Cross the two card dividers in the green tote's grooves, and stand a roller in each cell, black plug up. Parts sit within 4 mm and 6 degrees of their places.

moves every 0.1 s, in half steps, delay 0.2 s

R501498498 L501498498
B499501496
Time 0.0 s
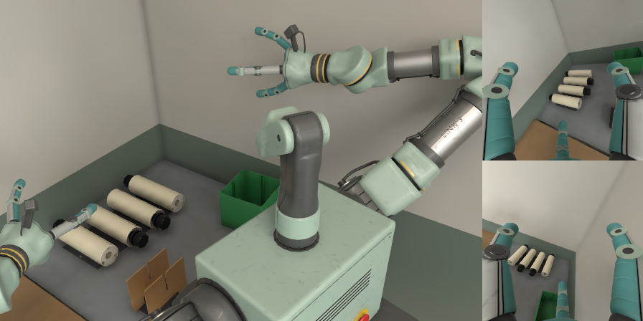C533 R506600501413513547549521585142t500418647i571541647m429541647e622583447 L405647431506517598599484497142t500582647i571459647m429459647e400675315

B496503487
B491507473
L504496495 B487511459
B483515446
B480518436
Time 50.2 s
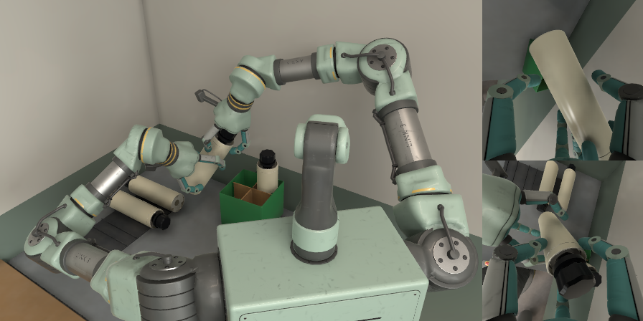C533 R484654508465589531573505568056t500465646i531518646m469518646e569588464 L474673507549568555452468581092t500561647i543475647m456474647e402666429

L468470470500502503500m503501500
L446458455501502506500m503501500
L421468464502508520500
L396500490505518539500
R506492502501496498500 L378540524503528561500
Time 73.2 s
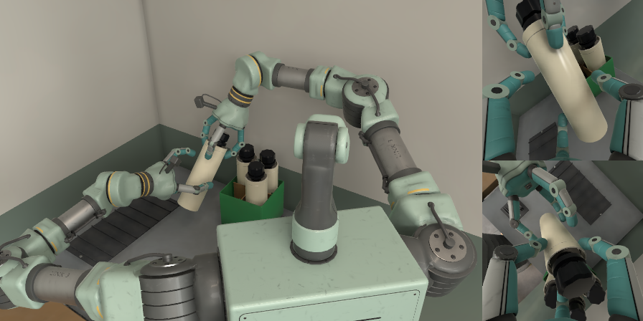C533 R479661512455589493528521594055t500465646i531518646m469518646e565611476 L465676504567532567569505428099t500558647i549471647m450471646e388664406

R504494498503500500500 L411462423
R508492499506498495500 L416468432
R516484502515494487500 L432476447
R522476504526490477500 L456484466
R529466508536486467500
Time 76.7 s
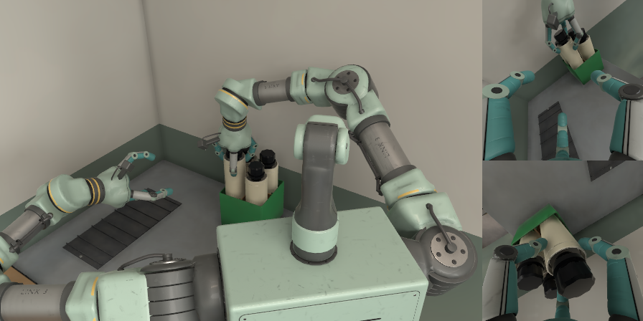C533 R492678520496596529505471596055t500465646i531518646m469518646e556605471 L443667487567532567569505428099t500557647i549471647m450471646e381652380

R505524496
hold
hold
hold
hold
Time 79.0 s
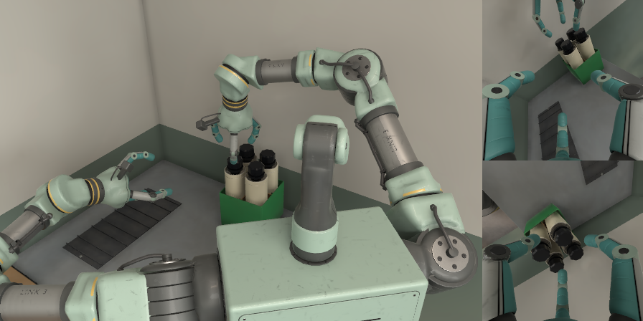C533 R493659513496596529505471596084t500449647i543525646m457525647e559594466 L443667486567532567569505428099t500557647i549471647m450471646e381652380

hold
hold
hold
hold
hold
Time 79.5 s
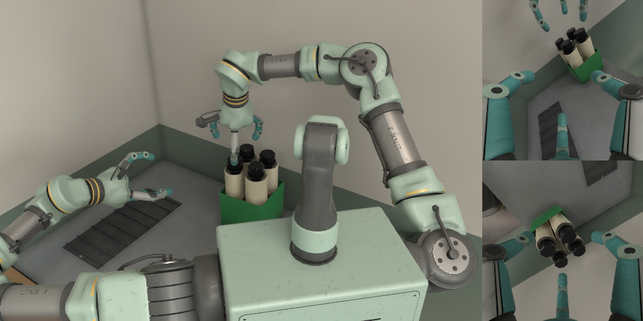C533 R494656510496596529505471596099t500442646i550529646m450529646e561590464 L443667487567532567569505428099t500557647i549471647m450471646e381653381

hold
hold
hold
hold
hold
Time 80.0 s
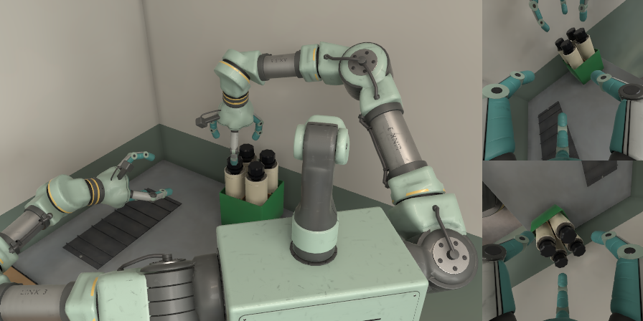C533 R494655510496596529505471596099t500442646i550529646m450529646e561590464 L443667486567532567569505428099t500557647i549471647m450471646e381652380

hold
hold
hold
hold
hold
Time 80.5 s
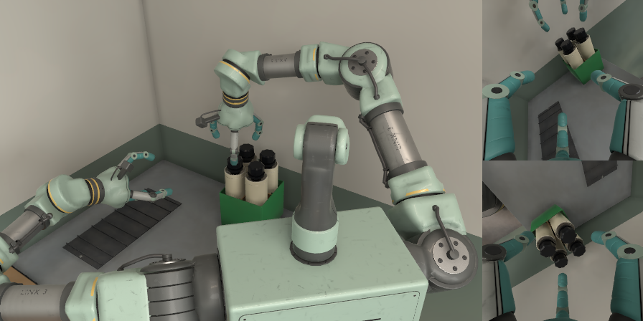C533 R494655510496596529505471596099t500442646i550529646m450529646e561590464 L443667486567532567569505428099t500557647i549471647m450471646e381652380

done
